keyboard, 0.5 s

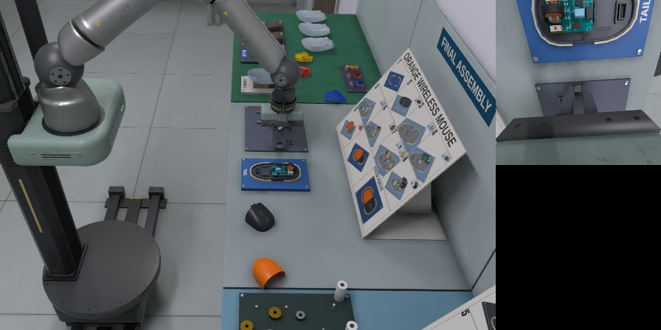R 109 826 1031, 0 100 0, -100 0 -2, 14. Base. Camera 1648, 2 66 75, 100 -2 0

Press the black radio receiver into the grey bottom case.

> f6 x2
